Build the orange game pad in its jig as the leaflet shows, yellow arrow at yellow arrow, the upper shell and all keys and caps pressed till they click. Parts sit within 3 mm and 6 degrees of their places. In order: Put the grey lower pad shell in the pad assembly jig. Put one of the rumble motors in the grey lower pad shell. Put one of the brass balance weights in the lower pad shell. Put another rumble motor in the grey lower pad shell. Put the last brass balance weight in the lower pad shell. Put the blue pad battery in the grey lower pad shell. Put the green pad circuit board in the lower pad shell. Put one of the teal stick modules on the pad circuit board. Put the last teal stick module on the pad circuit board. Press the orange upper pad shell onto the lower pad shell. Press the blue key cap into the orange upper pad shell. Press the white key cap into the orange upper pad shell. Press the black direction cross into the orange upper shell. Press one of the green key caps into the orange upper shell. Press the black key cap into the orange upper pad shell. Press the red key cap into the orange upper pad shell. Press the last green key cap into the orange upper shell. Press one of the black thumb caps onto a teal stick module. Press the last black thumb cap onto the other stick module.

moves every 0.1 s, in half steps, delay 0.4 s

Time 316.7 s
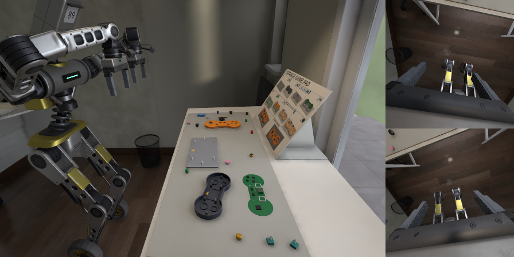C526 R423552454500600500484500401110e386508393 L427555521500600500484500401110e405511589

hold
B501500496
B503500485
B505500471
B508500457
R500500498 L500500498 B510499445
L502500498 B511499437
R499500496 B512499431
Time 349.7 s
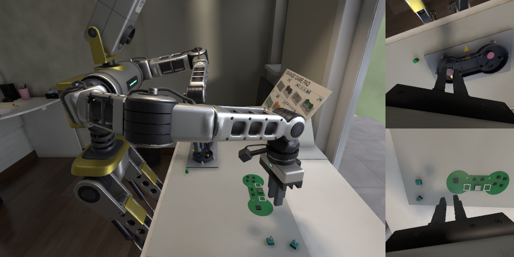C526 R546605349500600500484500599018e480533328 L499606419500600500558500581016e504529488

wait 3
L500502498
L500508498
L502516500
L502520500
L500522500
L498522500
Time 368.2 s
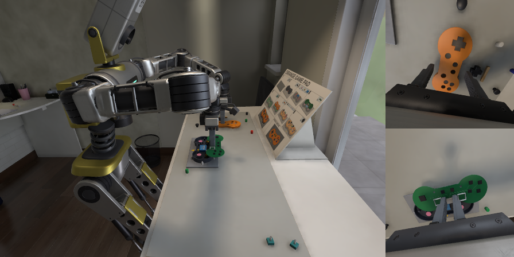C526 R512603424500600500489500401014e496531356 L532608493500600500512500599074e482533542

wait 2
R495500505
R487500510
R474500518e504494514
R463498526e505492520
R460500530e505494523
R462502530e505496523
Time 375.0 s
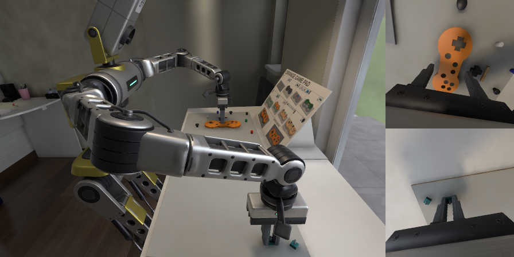C526 R537615328500600500400500504013e469538318 L532608493500600500512500599074e482533542

R496452513
R490436528
R479438552
R472454575500502500500
R465476594e496476501
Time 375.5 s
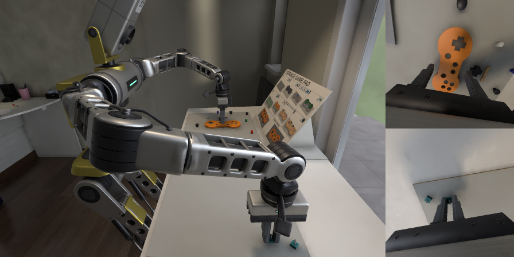C526 R537613328500600500400500504012e469537318 L532608493500600500512500599074e482533542

R459492609
R456498616502502502500
R456500616502504502500
R458502613
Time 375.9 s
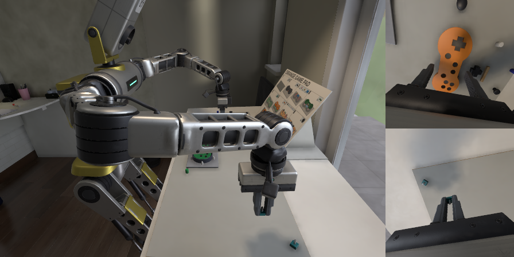C526 R533600339500600500400500504012e466532316 L532608493500600500512500599074e482533542

R458502613500502500500
R456500616e545484542
R456500616500502500500e550482553
R458500613e554488563
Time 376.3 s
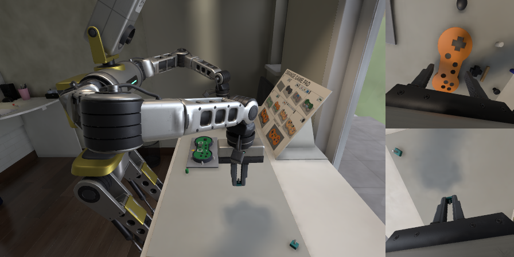C526 R525599361500600500400500506012e469529319 L532608493500600500512500599074e482533542

R458500613502502502500e552492569
R458500611502504502500
R459500609
R465502594
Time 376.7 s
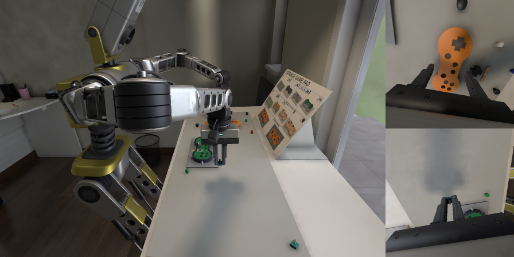C526 R514599389500600499400500507012e479526329 L532608493500600500512500599074e482533542

R472504573502502500500
R483510547
R492516525
R495516511
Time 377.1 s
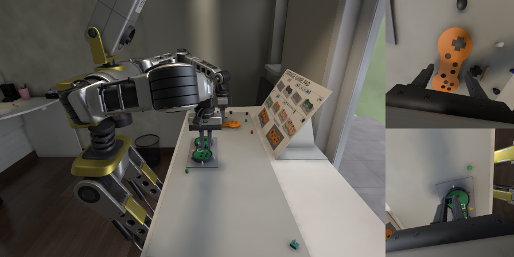C526 R504599414500600500400500509012e490524346 L532608493500600500512500599074e482533542

R498510502
R500506498
hold
hold
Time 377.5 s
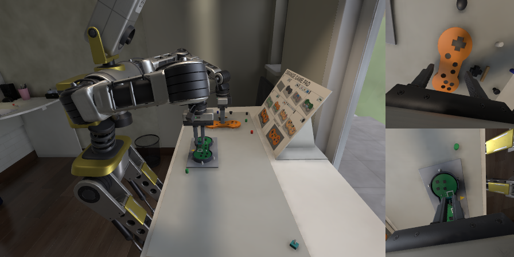C526 R500601425500600500401500510012e495526356 L532608493500600500512500599074e482533542

hold
hold
hold
hold
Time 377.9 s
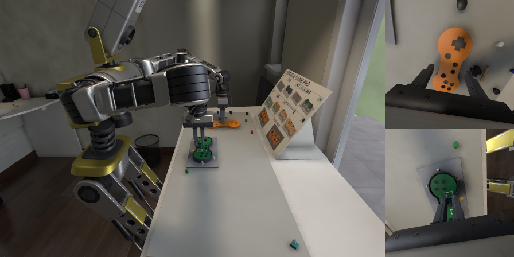C526 R500603425500600500401500510012e495527356 L532608493500600500512500599074e482533542

R500502500
R500508500
R500516500
R500522500
R500524500
R500522500
R500516500
R500510500
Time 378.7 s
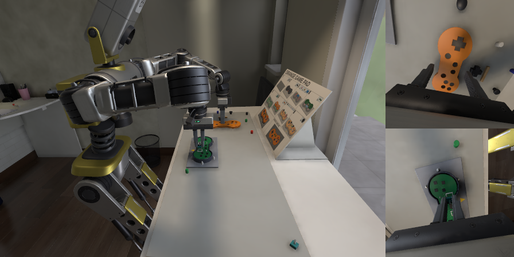C526 R500605425500600500401500510012e495528357 L532608493500600500512500599074e482533542

hold
hold
R502504500498500500510
R502504500498500500507
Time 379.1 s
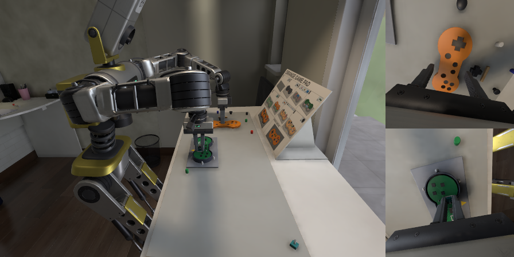C526 R500609425500600500401500510012e496530357 L532608493500600500512500599074e482533542

hold
hold
R500504500
hold
R500498500
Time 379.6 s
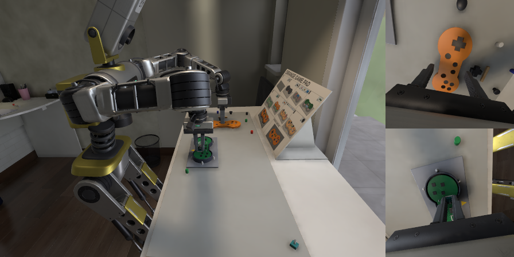C526 R500609425500600500401500510012e496530358 L532608493500600500512500599074e482533542

R500490500e498484502
R500478500e497482496
R501464496e495480491
R505458489500498500500
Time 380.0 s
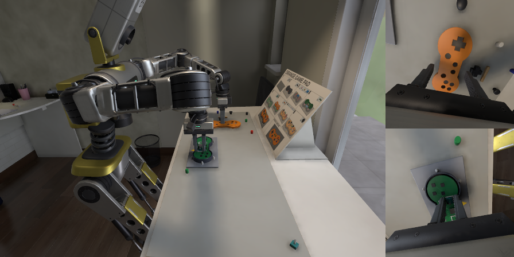C526 R500610425500600500401500510019e496531358 L532608493500600500512500599074e482533542

R514468472500494500500
R525482450500490500506
R538494426500486500500
R545500407500482500500
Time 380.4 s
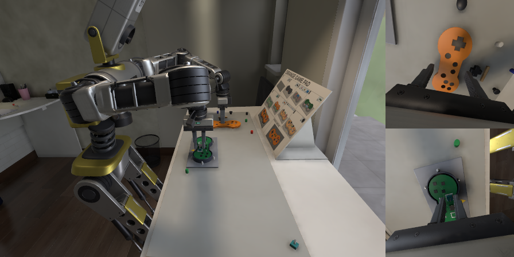C526 R500606425500600500401500510019e495527357 L532608493500600500512500599074e482533542

R550500396500480500500
R553500393500480500500
R555500391500480500500e455504440
R555500391498480500500
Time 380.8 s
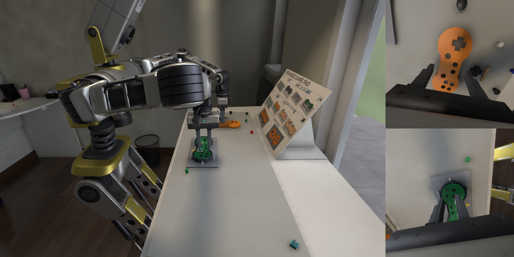C526 R505600415500600500400500503025e491525347 L532608493500600500512500599074e482533542

R555500391498478500500
R553502391500478500500
R553500391500480498500
R553500391498480498500
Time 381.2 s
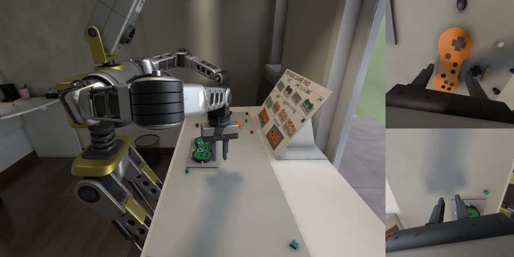C526 R517600391500600501401500488025e481527331 L532608493500600500512500599074e482533542

R555500391498478500500
R555500391500478500500e502506500
R553500393500478498500
R552498397500480498500
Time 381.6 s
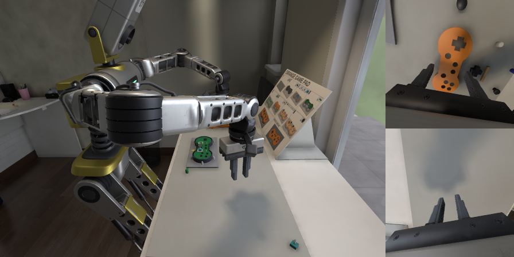C526 R529600367500600501404500472025e474530323 L532608493500600500512500599074e482533542

R546506411498482500500
R538514430498486500500
R526524454498490498500
R514530474500494498500
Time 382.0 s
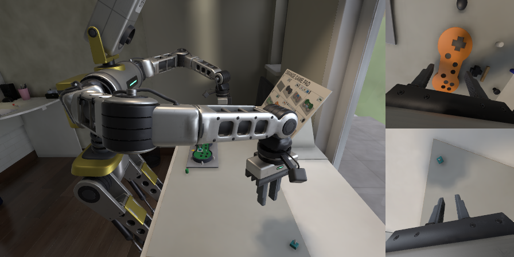C526 R541600343500600501410500457025e473532322 L532608493500600500512500599074e482533542

R507528491
R504520499
hold
hold
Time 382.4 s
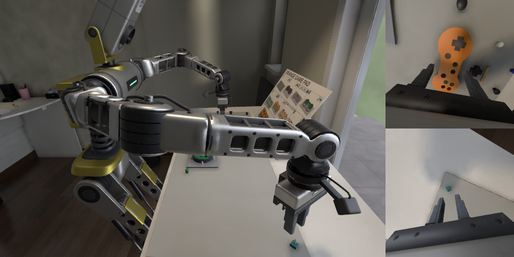C526 R549602327499600500414500449025e478536326 L532608493500600500512500599074e482533542

hold
hold
hold
hold
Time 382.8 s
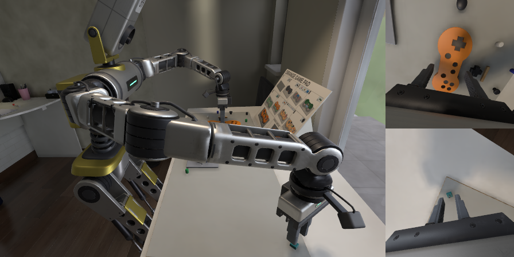C526 R550608325500600500415500447025e479538327 L532608493500600500512500599074e482533542

hold
R500508500500488500500
R500516502500480500500
R500526502500484500500
R498532500500490500500
R500528500
R500518500
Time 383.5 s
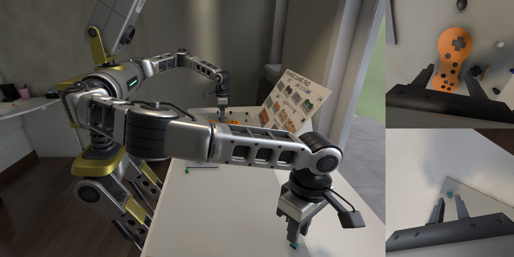C526 R550608325500600500417500444025e479539327 L532608493500600500512500599074e482533542

R500508500
R500504500498500500474
hold
R500500500500500500500
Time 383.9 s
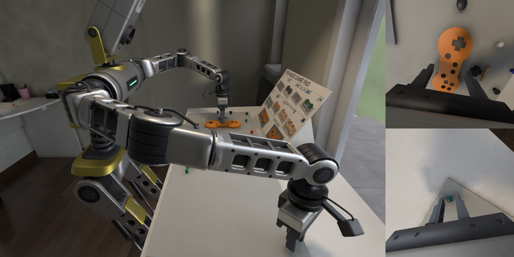C526 R550614325500600500422500437025e480542328 L532608493500600500512500599074e482533542

R500500500
R500498500
R500488500
R498474502
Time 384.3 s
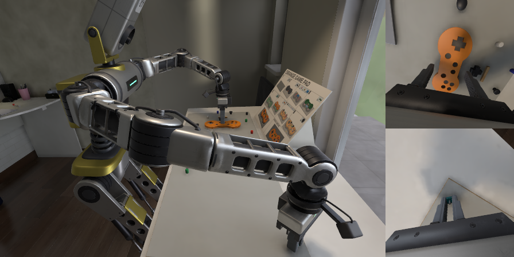C526 R550615325500600500422500437013e480542328 L532608493500600500512500599074e482533542

R494450513500502500500
R488434528500506500500
R479438550500510500500
R470454573500514500500e482464484
R461474593500518502500e484468490
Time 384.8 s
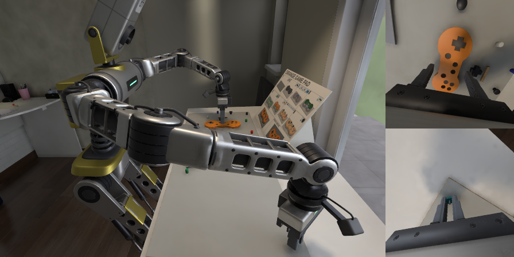C526 R550614325500600500422500437012e480541327 L532608493500600500512500599074e482533542

R455490608502520502500
R454498614502522502500
R454500614500522500500
R452500614500522500500
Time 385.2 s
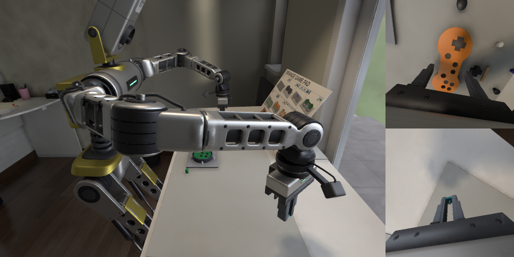C526 R545600336501600499418500443012e475533323 L532608493500600500512500599074e482533542

R452502614502522500500
R454502614502522502500e529486532
R454500612502524502500
R454500612500524500500
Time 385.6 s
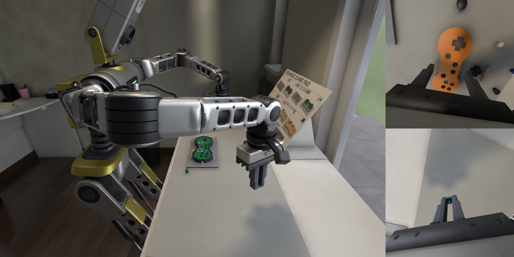C526 R535599360500600499410500457012e475530324 L532608493500600500512500599074e482533542

R454500612500522500500
R454500612502522500500
R452500612502522500500e541488575
R452500612500522502500e541490585
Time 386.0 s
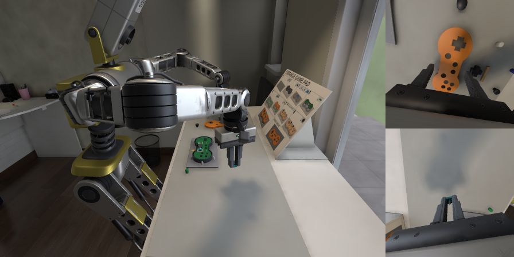C526 R524599385500600500404500473012e481527330 L532608493500600500512500599074e482533542

R454500612500522500500e535492590
R459500605502522500500e529498587
R463500592502518500500e520496582
R470502571502514500500e513500563
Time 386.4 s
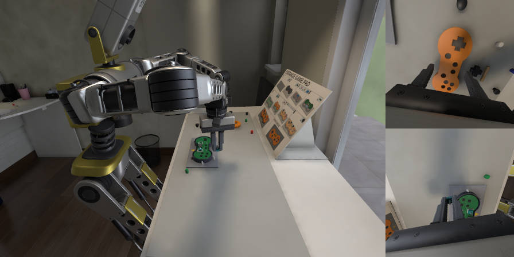C526 R514599410500600500401500489012e490525345 L532608493500600500512500599074e482533542

R479504550500510500500e507500548
R490510526e504504528
R497516508500502500500e503510508
R500516500
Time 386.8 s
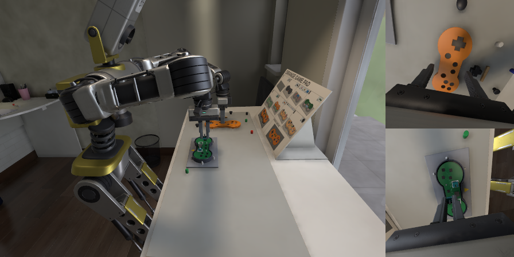C526 R504599433500600500400500505012e497523364 L532608493500600500512500599074e482533542

R500512500
R500506500
hold
hold
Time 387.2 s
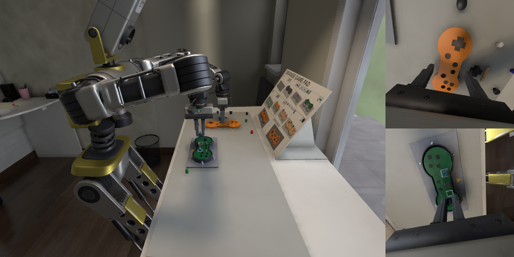C526 R501601440500600499400500510012e498525371 L532608493500600500512500599074e482533542

hold
hold
hold
hold
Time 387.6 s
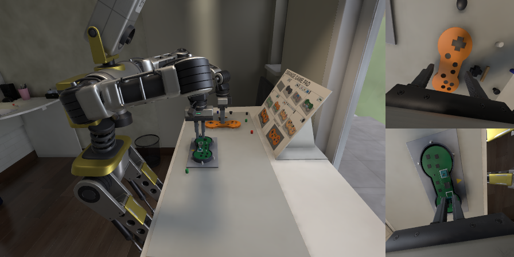C526 R501603440500600500401500510012e498526372 L532608493500600500512500599074e482533542

R500502500 L500506500
R500508500 L500514500
R500516500 L500524500
R500522500 L500528500
R500524500 L500524500
R500524502502500500500 L500518500
R500518502
R498510500
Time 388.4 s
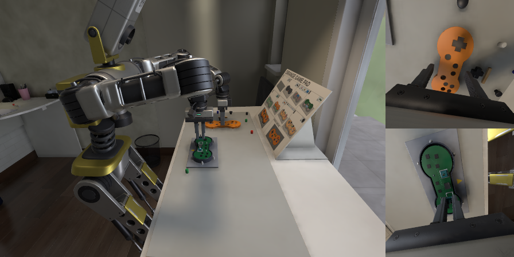C526 R501604440500600499401500510012e498527372 L532611493500600500512500599074e483534542

R500506500
hold
hold
R500506500500500500510 L500500500498500500460
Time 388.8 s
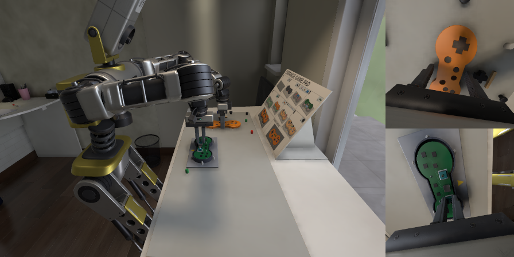C526 R501609440500600500401500510012e499529372 L532615493500600500512500599074e483536541

R500506500500500500507 L500500502498500500460
L500500502500500500460
L500500500500500500490
R500494500 L500494500500500500490
R500482500 L500482500500500500490e498484500
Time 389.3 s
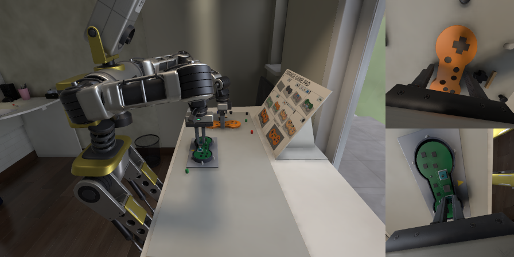C526 R501609440500600500401500510018e499529372 L532615493500600500512500599059e483536542

R499466496 L499462494500504500500
R497452492 L498438486500510500500
R495452479 L494430471500524500500
R491466455 L489438449500542500500
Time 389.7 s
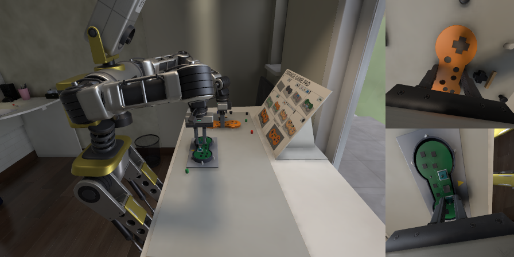C526 R501609440500600500401500510019e499529372 L532614493500600500512500599055e483536542

R487482427 L483456428500560502500
R482494404e473484411 L481478410500574500500
R478500390e461486399 L479492400500582500500
R475500384 L477500398500586500500
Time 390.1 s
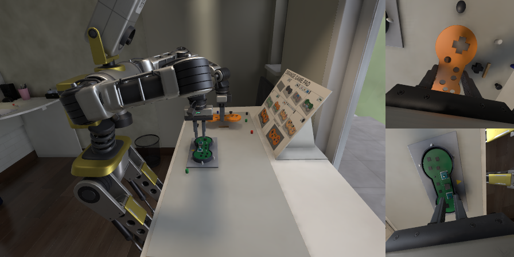C526 R501601439500600500401500510019e497525368 L531604491501600499518501598055e483531541

R475500380 L477502398500586500500
R475500380 L477500398498584500500
R477500380 L480500406498576500500
R477502380e395518406 L483502422500566500500
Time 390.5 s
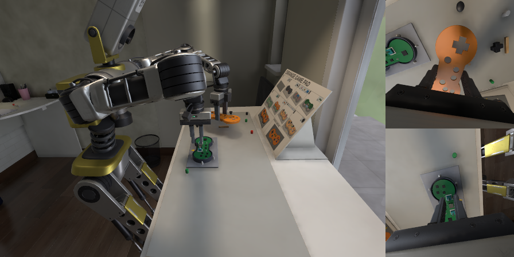C526 R497598418501600501401501510019e491521349 L527596472500600500569500572055e490527532

R477500380e383520416 L487506441500550498500
R477500380 L491514463498532500500
R478500388 L495518482498516500500
R480500404 L499514494
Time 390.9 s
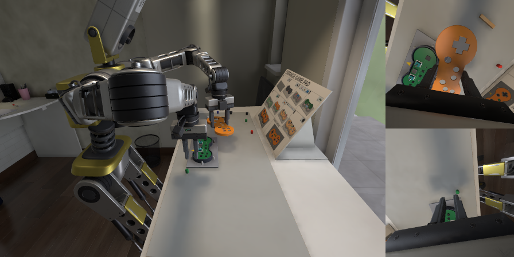C526 R492598392501600501401501510019e474524324 L522597450500600500598500518055e499528516

R485500425 L500508500
R493502451
R496504472
R498510488
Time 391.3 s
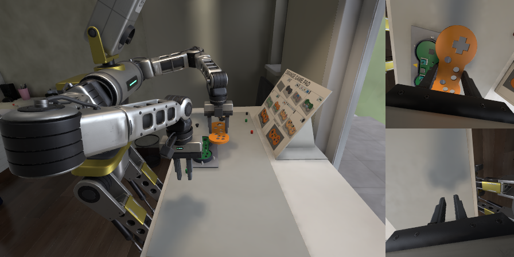C526 R487598366501600501401501510019e446531307 L520599440500600500600500490055e502530509

R499512496 L500500500
R502510500
hold
R500502500
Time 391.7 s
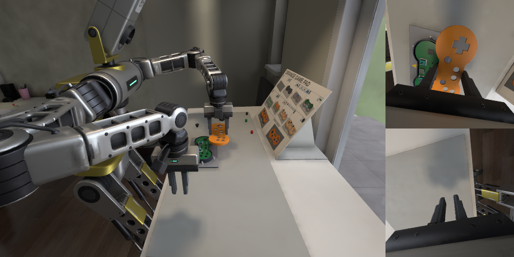C526 R484598355501600501401500510019e433537304 L520600440500600499600500490055e502531509

hold
hold
L495500497
L487500494
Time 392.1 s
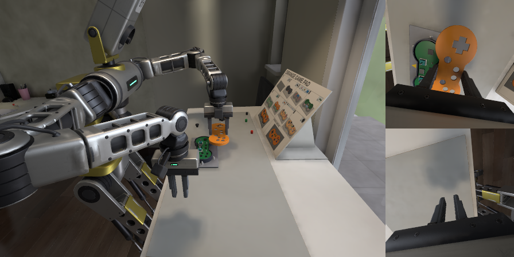C526 R484600354500600500401500510019e433537304 L520600440500600499600500490055e502531509

L476500489
L467498485e501488492
L455498480
L448500477
L452500479
